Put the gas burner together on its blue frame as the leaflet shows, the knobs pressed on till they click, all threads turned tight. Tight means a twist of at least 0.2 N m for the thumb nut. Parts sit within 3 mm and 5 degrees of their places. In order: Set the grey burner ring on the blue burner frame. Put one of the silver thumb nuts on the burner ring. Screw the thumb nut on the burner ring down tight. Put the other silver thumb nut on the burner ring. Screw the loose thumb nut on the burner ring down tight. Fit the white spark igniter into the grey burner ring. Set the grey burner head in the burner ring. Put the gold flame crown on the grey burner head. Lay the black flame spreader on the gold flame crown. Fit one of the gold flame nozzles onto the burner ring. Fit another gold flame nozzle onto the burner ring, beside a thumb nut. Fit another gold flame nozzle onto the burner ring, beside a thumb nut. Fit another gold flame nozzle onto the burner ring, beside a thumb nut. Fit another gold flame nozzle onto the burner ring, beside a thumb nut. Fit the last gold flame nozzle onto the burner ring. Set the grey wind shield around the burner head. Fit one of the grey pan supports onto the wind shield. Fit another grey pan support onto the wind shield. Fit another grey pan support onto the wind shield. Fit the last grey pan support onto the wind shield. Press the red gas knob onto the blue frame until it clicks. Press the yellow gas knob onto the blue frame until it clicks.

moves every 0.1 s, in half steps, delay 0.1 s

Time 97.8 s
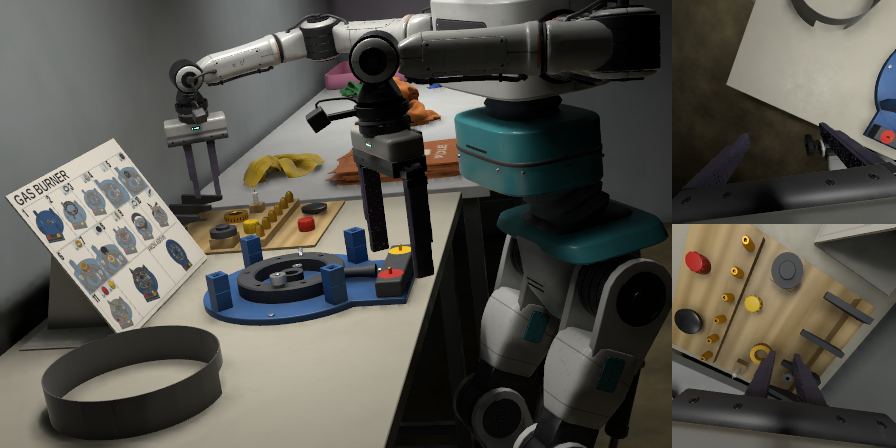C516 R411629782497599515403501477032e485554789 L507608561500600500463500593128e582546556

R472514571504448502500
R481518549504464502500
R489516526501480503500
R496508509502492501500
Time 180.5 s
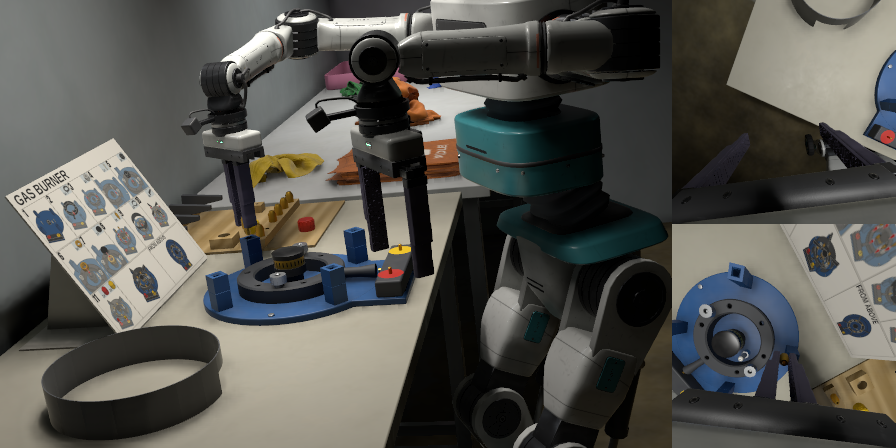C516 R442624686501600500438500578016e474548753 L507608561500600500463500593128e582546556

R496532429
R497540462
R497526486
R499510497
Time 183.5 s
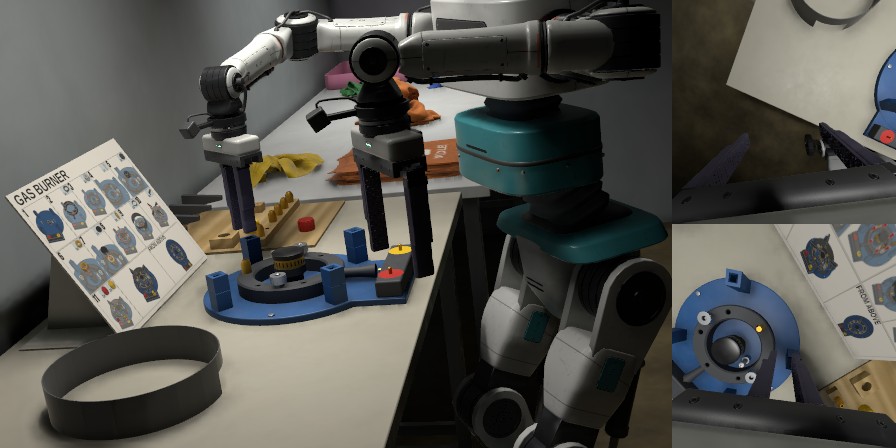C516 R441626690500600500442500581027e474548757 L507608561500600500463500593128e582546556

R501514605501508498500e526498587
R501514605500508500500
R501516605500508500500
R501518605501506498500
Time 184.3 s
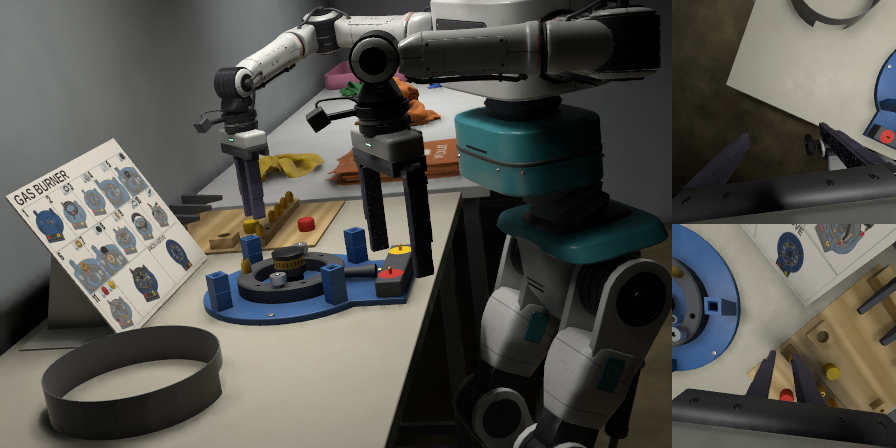C516 R441633734500600499451500587030e487551792 L507608561500600500463500593128e582546556

R501510513501502498500
hold
hold
hold
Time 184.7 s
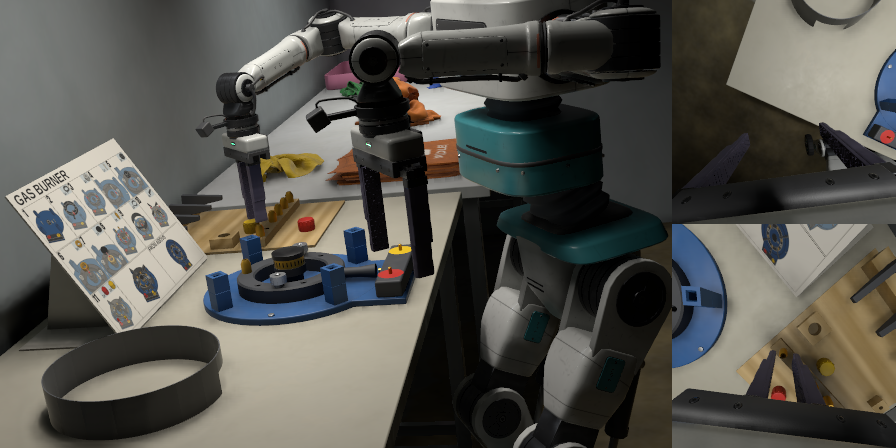C516 R441635739500600499452501588030e489553795 L507608561500600500463500593128e582546556

R498516499
R499532497501500503500
R501536498
R501530498
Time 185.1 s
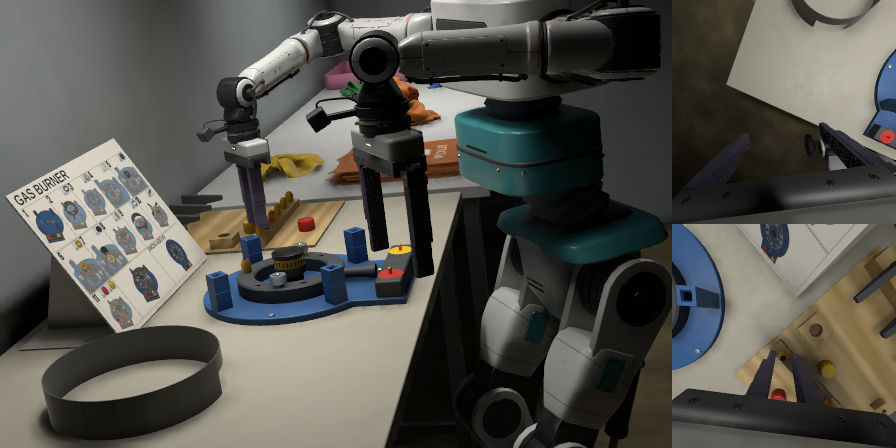C516 R441639738500600500452500588030e489554794 L507608561500600500463500593128e582546556

R500518500
hold
hold
R500500500500500500470
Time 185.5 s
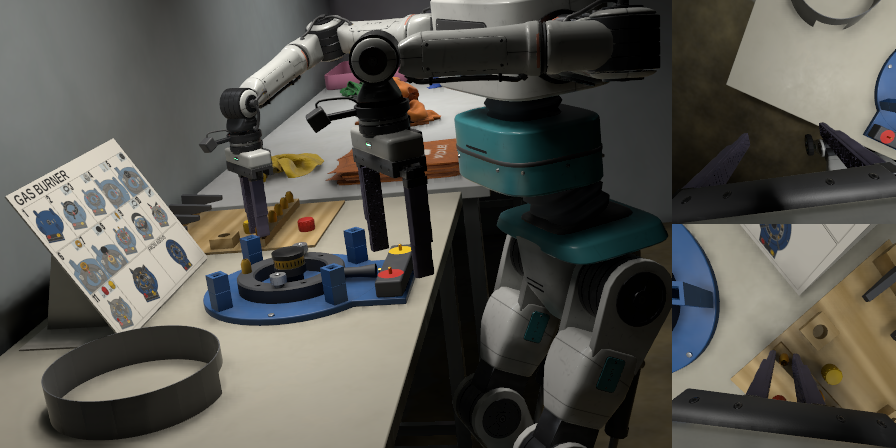C516 R441643738499600500452500588030e488555794 L507608561500600500463500593128e582546556

hold
hold
hold
R500496500
R500476500e502482501
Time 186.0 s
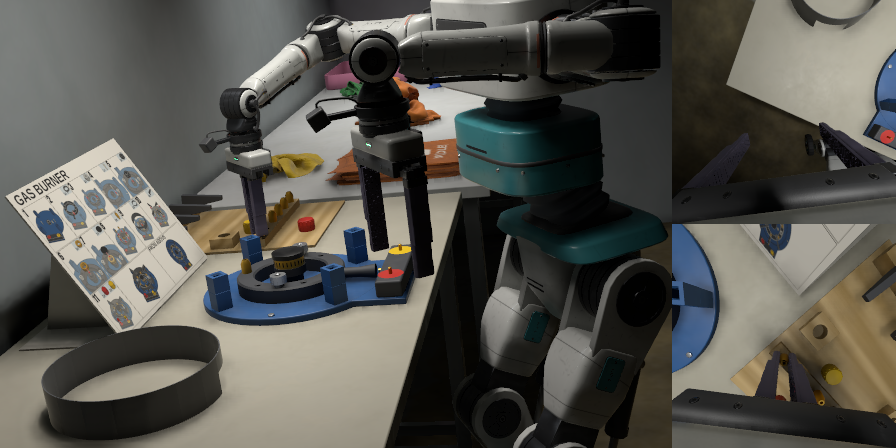C516 R441643738499600500452500588016e488555794 L507608561500600500463500593128e582546556

R500450496e502476501
R502432475500504500500
R504426450501510498500
R506440424501514498500
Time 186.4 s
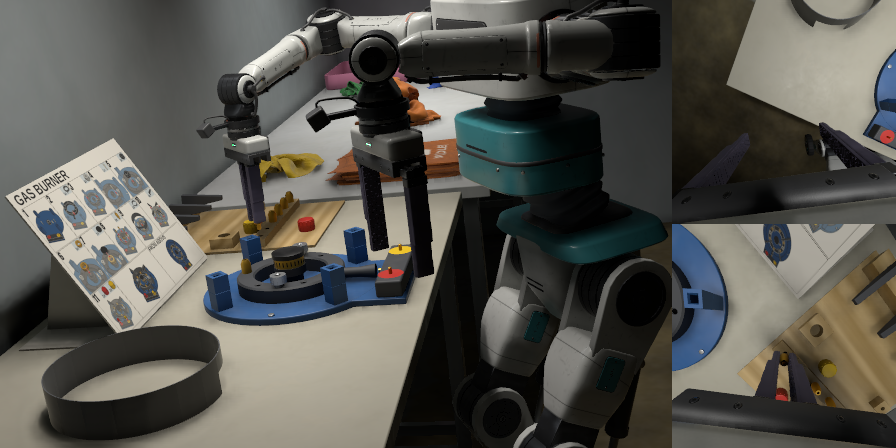C516 R441634736499600500453500588016e488551793 L507608561500600500463500593128e582546556

R505460406500516500500
R506478398500516500500
R505486396500516500500e464486422
R507496397498518499500e469486419
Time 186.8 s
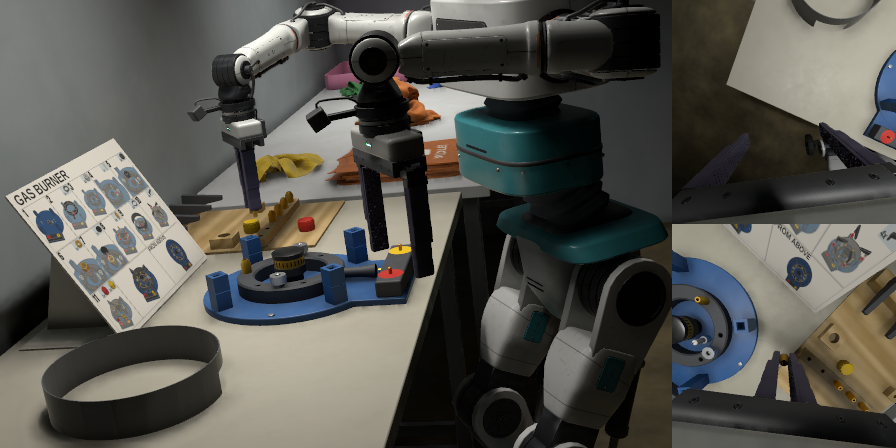C516 R443624717500600500464499593016e481547781 L507608561500600500463500593128e582546556

R505500396497518501500
R506502394499518502500
R506502394500518500500
R508502395500518500500
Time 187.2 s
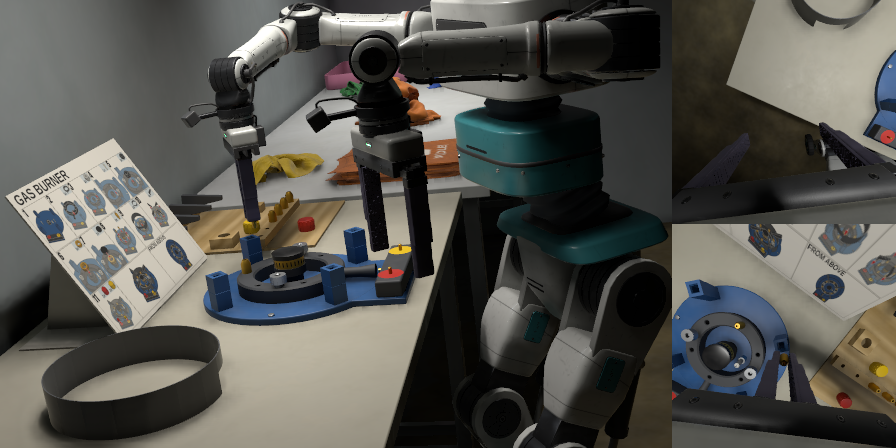C516 R444623694500600500477500597016e475545762 L507608561500600500463500593128e582546556

R507504397497518501500
R505506396497518501500
R505508396499516502500
R506516398499516502500
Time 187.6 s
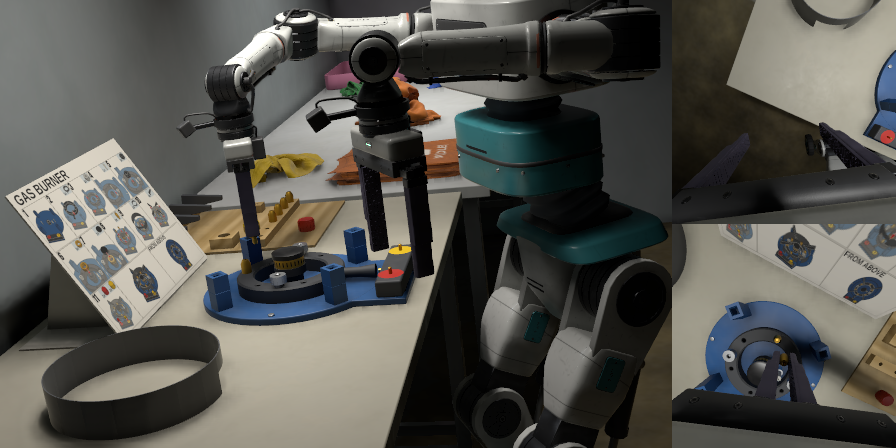C516 R446624672500600500490500600016e474547740 L507608561500600500463500593128e582546556

R505524406499516502500
R502530434499512502500
R501530461499506502500
R500520485
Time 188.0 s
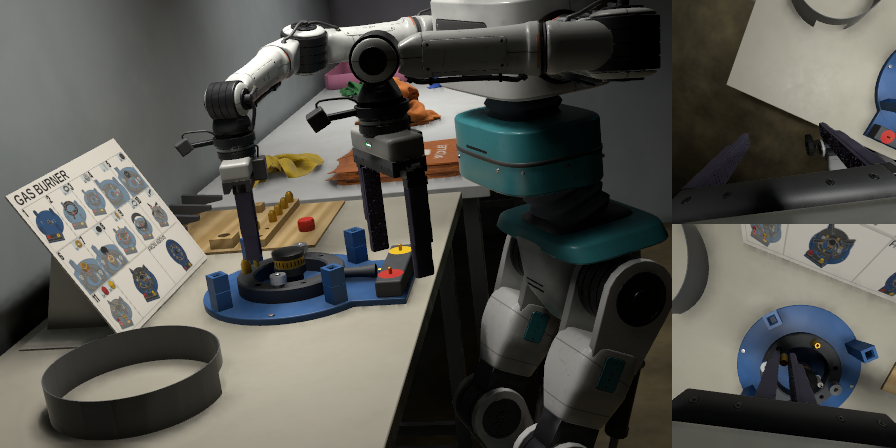C516 R448629652500600501502499600016e478552720 L507608561500600500463500593128e582546556

hold
hold
hold
hold
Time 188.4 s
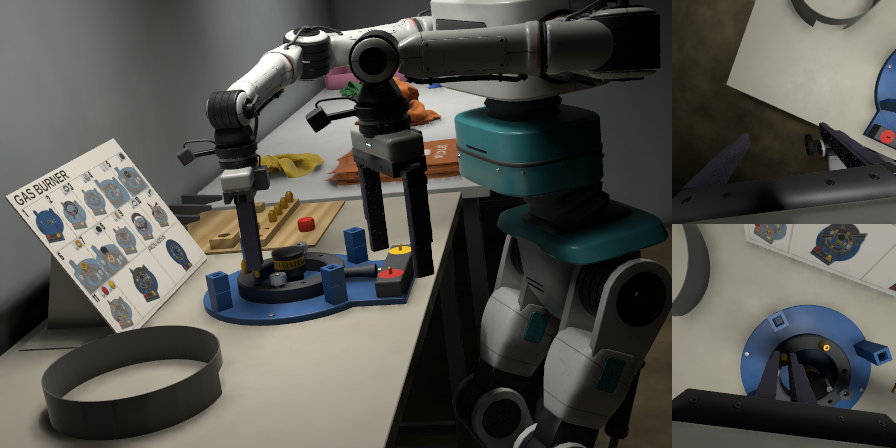C516 R448632650500600500502500600016e479554718 L507608561500600500463500593128e582546556

hold
R497512501
R497522503498500499500
R497526501
R497520501
